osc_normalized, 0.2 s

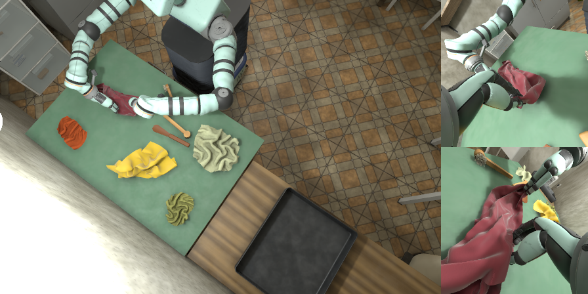R 675 -33 13, 0 0 -100, 1 100 0, 29, tips 12 17 105, 17 60 105, 3 57 105. L 617 103 67, 0 0 -100, -4 100 0, 0, tips 10 -32 105, 18 -40 105, 4 -42 105. Base. Camera 797 667 1245, -20 -15 -97, -57 82 -1

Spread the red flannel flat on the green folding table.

[-0.003, 0.019, 0.001, 0.000, 0.000, 0.000, 0.52, 0.005, 0.020, 0.001, 0.000, -0.020, 0.001, 0.000, -0.019, 0.000, 0.000, 0.000, 0.000, 0.000, 0.000, 0.000, 1.00, 0.000, 0.000, 0.000, 0.000, 0.000, 0.000, 0.000, 0.000, 0.000, 0.000, 0.000, 0.000]
